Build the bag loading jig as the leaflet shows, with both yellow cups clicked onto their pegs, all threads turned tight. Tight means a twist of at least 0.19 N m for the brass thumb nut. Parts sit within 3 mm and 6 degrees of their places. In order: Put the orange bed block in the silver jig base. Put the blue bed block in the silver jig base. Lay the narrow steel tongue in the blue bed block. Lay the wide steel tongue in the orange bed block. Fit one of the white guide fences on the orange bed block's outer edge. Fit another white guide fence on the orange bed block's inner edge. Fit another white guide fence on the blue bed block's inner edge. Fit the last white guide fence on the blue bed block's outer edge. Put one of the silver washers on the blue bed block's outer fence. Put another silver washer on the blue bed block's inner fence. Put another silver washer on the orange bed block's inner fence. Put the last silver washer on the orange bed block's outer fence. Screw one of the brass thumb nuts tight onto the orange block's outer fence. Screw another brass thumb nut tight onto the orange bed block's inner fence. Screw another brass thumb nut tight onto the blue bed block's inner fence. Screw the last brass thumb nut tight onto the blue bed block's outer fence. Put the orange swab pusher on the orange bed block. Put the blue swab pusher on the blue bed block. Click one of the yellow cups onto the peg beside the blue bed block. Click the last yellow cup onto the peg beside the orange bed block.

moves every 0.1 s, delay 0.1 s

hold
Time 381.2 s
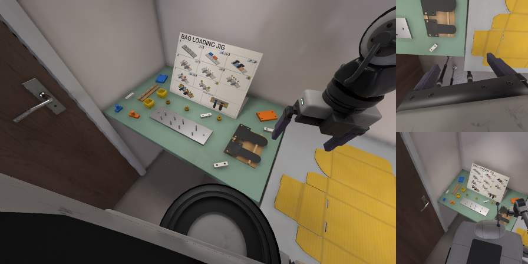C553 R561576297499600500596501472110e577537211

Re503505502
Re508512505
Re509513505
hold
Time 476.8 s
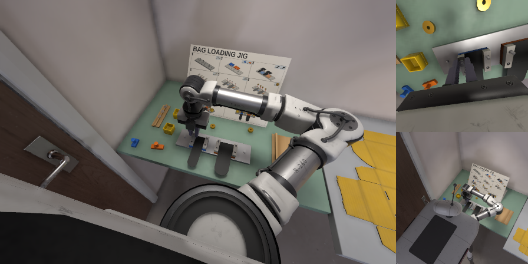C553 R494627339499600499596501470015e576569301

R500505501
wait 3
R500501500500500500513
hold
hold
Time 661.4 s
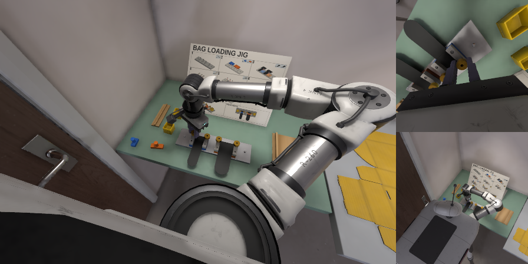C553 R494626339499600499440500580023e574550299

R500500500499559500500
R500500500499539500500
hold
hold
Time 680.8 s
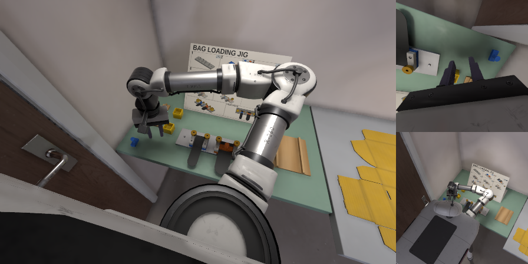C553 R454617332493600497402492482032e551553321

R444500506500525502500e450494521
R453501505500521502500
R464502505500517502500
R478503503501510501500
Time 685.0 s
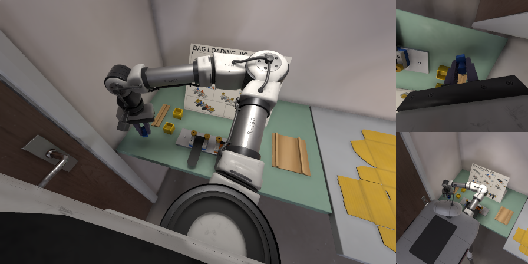C553 R447617334499600499401499484019e540550327

R564500498500461499500
R564501498500461500500
R563501498500462500500
R560501498500464499500
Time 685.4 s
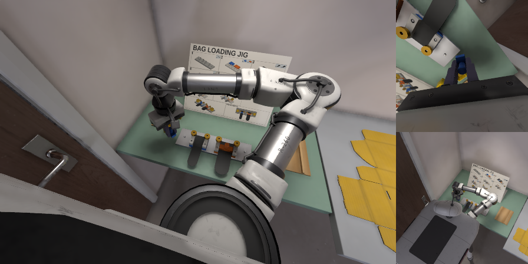C553 R476616333499600499428498431019e564556312

R550502498500469499500
R539504499500475500500
R524505500500484500500
R513506500500492499500
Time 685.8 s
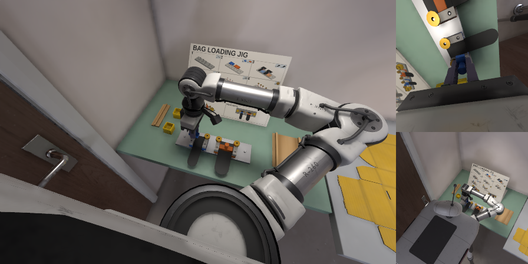C553 R497617332499600499464498407019e579562295

R504505500500497499500
R501503500
hold
hold
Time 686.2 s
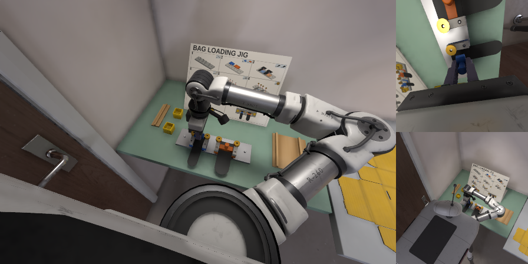C553 R500619332500600499472499404019e581563293

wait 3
R500504499500501500500
R500509498
R500514498500501500500
R499517499
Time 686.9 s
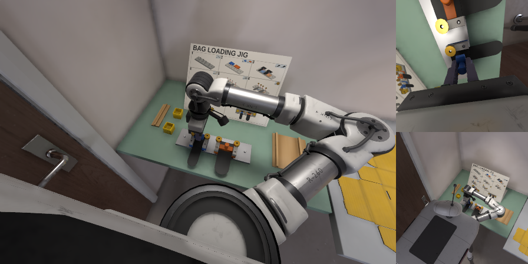C553 R500621332500600499471499404019e581564293

R499515500
R500510500
R500506500e501507500
R500504499
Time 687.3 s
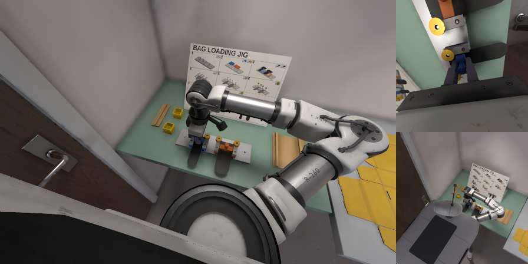C553 R500626332499600499470498405019e581567293

R500503499
hold
hold
hold
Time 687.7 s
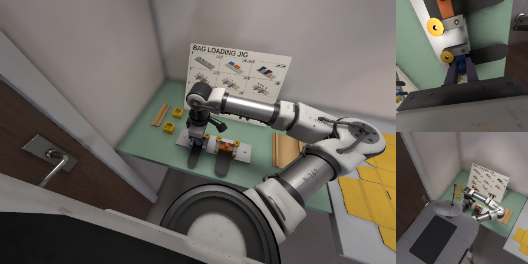C553 R500628331500600499470499405019e581568293

R500502501
R500505501
R500507501
R500506501
R500504501
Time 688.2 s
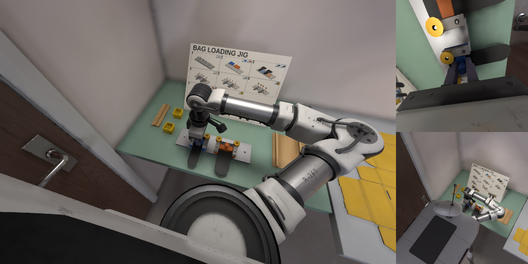C553 R500629332500600499470498405019e581569293

R500502500
hold
hold
R500502500500500501513
hold
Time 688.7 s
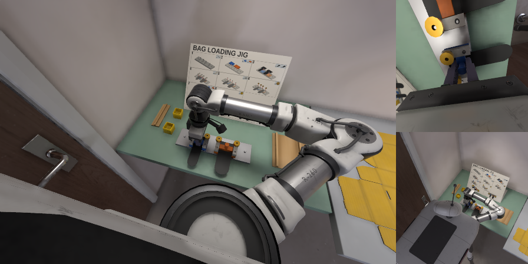C553 R500630332500600499470499405019e581569293

hold
hold
hold
hold
